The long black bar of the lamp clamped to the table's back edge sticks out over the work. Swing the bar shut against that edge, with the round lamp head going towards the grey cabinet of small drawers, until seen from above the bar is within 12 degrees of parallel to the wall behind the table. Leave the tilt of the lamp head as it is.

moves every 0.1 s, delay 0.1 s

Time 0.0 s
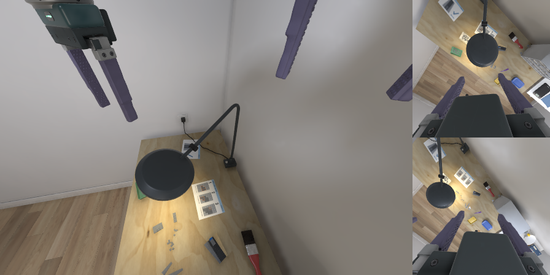C543 R532516282500600500584500445080e562465236 L459539306500600500584500445080e409480282

hold
R500502500 L500502500
R500506500e500506500 L500506500e500506500
R500513500e500513500 L500513500e500513500
R500520500e500520500 L500520500e500520500
R500525500e500524500 L500525500e500523500
R500529500e501527500 L500529500e500525500
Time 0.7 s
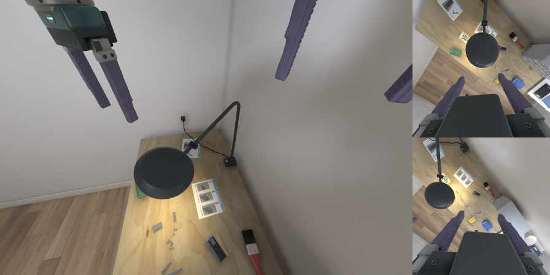C542 R530516283500600500584500445080e559465237 L457539307500600500584500445080e406480283

R500528500e501526500 L500527500e500525500
R500525500e500524500 L500525500e500524500
R500524500e500524500 L500524500e500524500
R500524500e500524500 L500525500e500524500
R500523500e500524500 L500523500e500524500
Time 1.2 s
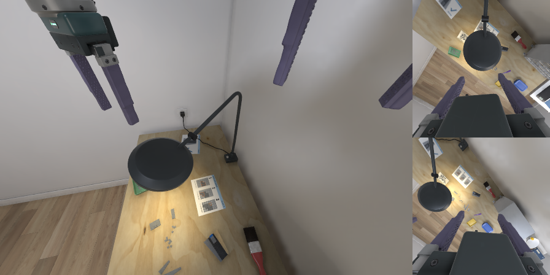C543 R530518285500600500583500445080e559466239 L457540309500600500583500445080e406481286

R500524500e500524500 L500524500e500525500
R500523500e500524500 L500523500e500525500
R500525500e500525500 L500525500e500525500
R500524500e500525500 L500524500e500524500
R500525500e500524500 L500525500e500524500
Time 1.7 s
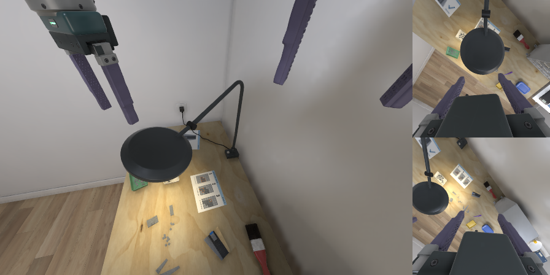C543 R532514285500600500583500445080e562463238 L459537309500600500583500445080e409478285

R500523500e500523500 L500523500e500524500
R500522500e500523500 L500522500e500524500
R500518500e500521500 L500518500e500522500
R500514500e499517500 L500514500e500518500
hold
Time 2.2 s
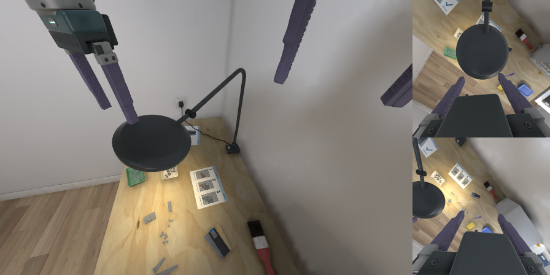C543 R532517283500600500583500445080e561465237 L458539307500600500583500445080e408480283

hold
L500500500
hold
hold
hold
L503501505501500498495
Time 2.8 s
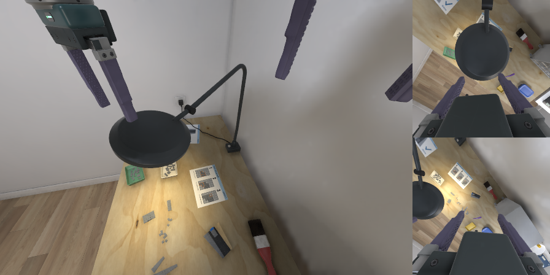C544 R535517280500600500584500445080e565466234 L462540303500600500584500445080e412481280

L507501512501501494500
L514502521502502489500
L519503528503503484500
L523503532505503481500
L523503534505502480495
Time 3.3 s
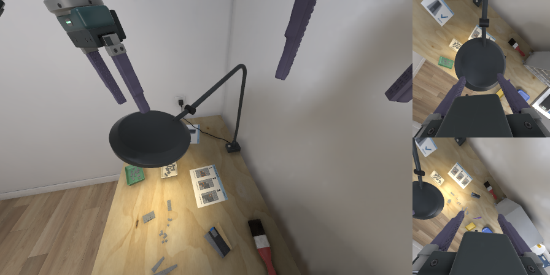C544 R535517280500600500584500445080e565466234 L467541312515599502581488443075e412482280

L524503532505502480500
L524504532505503480495
L525506531505503479500
L527507531505503479495
L531511531505502479500
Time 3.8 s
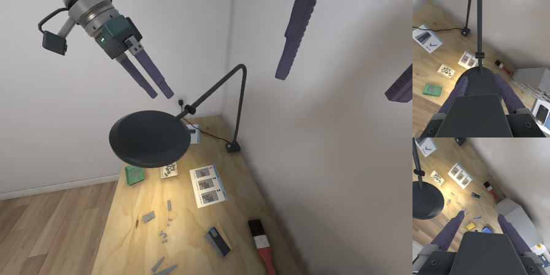C544 R535517280500600500584500445080e565466234 L479543327547588507571467438061e414486280

L534515531505502480495
L538521529505502484500
L540526526504502488495
L537527518502501493500
L530525511501500497495
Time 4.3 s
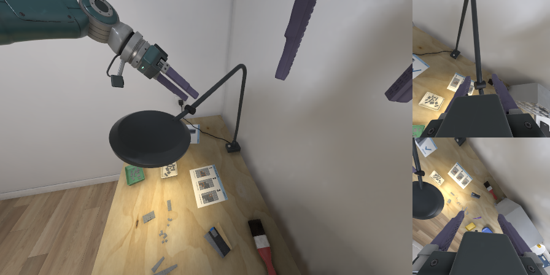C544 R535517280500600500584500445080e565466234 L496552340569571510558454433050e429499284

L521520506
L514513503500500501495
L507506501500500501500
L503502500500500501495
hold
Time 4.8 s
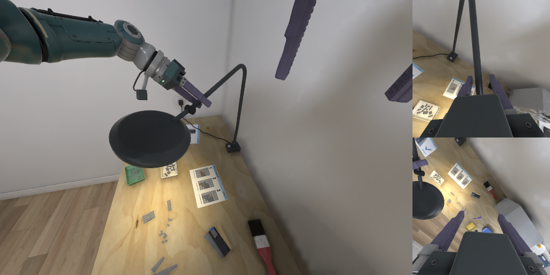C544 R535517280500600500584500445080e565466234 L504558343570571510557453432036e442503286

L499500500500500500495
hold
L500500500500500500495
hold
L500500500500500500495
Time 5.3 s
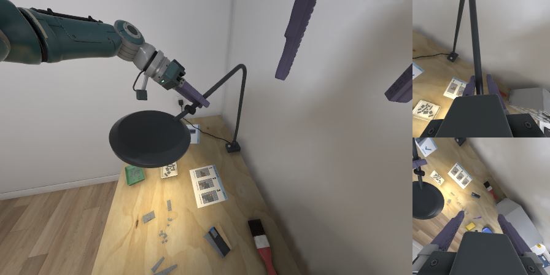C544 R535517280500600500584500445080e565466234 L503559343570571511557454433025e442503286

hold
L502499499500500499495
hold
L503498498499500499495
hold
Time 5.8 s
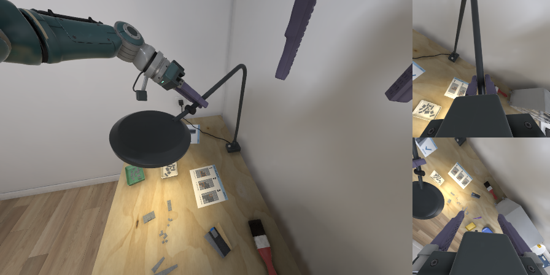C544 R535517280500600500584500445080e565466234 L503559343569571511558454432016e442503286

L503498497
hold
L503498497500500499495
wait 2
L503498497499501499500
hold
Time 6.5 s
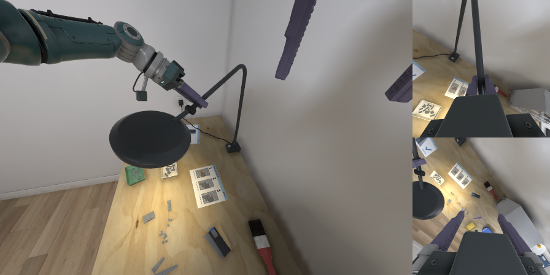C544 R535517280500600500584500445080e565466234 L503559343569571512558454433016e441503286

hold
hold
L506498495498499499500
L511498491497498499500
L521498484495495499500
L530498478493492498500
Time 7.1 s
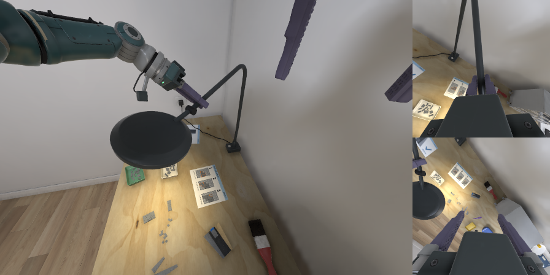C544 R535517280500600500584500445080e565466234 L504559342569571512559454434016e441504285

L539498473491490497500
L546498472490489496500e505506498
L551498473489488496500
L552498476490488496500
L554498480490489496500
